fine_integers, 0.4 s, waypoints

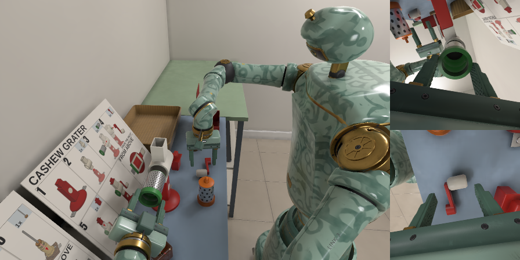R 467 -1 884, -1 -1 -100, 98 18 -1, 67. L 577 271 977, 7 -99 -9, 85 1 52, 57. Base. Camera 412 663 1436, 10 -84 -53, -99 -12 -1
46704,-148,88434,-20121,-24070,196,6743,57703,27122,97736,14594,8855,-7193,5700,0,0,0

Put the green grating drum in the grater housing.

46721,-54,84112,-20119,-24083,54,6743,57752,24375,97910,14627,8809,-7243,4711,2,2,-2
